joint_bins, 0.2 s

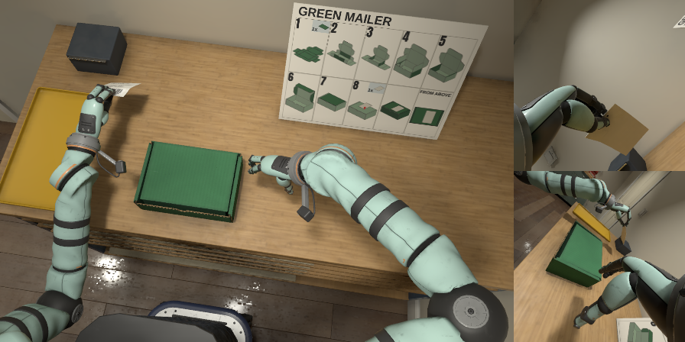R joints 93 77 -95 105 134 -43 -26, 491 -194 152, 1 4 -100, 38 92 4, 81, tips 13 -8 104, 18 87 105, 4 87 106. L joints 25 -3 3 107 -1 -32 11, 623 185 189, 86 1 -50, -50 3 -86, 0, tips 13 -35 104, 20 -46 105, 6 -44 106. Torso joints 259. Base. Camera 214 -200 950, 34 5 -94, 14 -99 0

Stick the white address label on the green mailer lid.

128 128 128 128 128 128 128 254 128 128 128 128 128 128 128 128 128 116 126 104 142 93 121 160 0 128 128 128 128 128 128 128 128 128 128 128 128 128
